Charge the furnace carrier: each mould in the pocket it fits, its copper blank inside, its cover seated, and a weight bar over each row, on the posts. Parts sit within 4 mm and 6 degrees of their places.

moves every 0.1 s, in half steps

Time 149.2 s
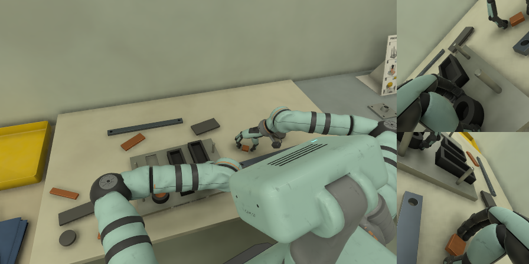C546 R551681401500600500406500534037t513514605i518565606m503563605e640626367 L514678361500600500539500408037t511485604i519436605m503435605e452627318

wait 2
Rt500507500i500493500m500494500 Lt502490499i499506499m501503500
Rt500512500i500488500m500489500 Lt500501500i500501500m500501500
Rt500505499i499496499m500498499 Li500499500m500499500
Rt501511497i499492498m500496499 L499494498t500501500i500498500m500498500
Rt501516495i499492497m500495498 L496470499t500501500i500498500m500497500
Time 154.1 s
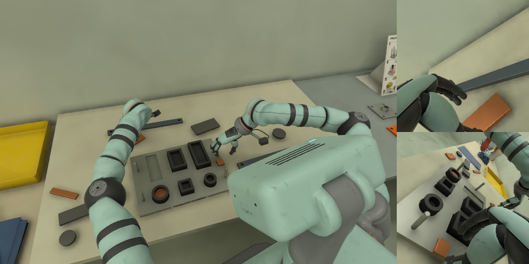C546 R526667381500600500401500486038t513514605i518565606m503564605e621628377 L438669407501600500577500436051t512493605i518429605m503429605e448628316

R486540496500476500500 L501418496
R495536495500482500500 L501426496
R499532496502484499500 L501454496
R499526498502486499500
R501522498
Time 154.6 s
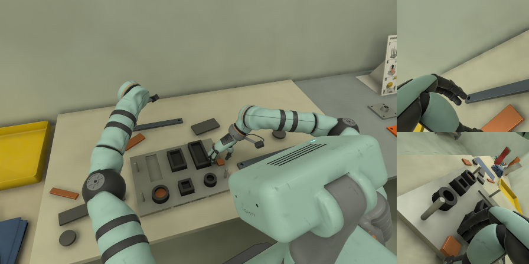C546 R524675380498600500405499469037t513514605i518565606m503563604e617635378 L438655407501600500577500436051t512493605i518429605m503429605e450621317

R501520498499498496500
Rm501502502 L498500501
hold
R501514498m502503503
R501496498
